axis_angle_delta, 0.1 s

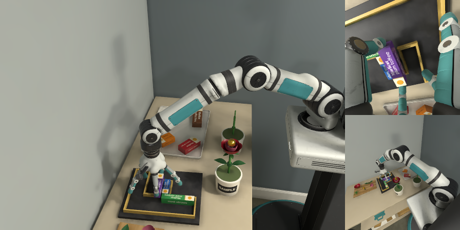R 674 310 76, 0 1 -100, 40 -92 -1, 98, tips 0 -61 147, 97 -32 141, 30 42 147, -35 48 147, -97 -31 141. Base. Camera 383 1136 1001, 20 -80 -57, -97 -22 -3

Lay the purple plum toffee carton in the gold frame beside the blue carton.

position: -0.2 0.0 -1.0; rotation: 0.99 -0.13 -0.02 0.3; gripper: 8.3; thumb: 0.0 0.5 0.0; index: 0.0 0.0 0.0; middle: 0.0 0.1 0.0; ring: 0.4 -0.7 -0.1; little: 0.0 0.0 0.0
base: 0.0 0.0 0.0
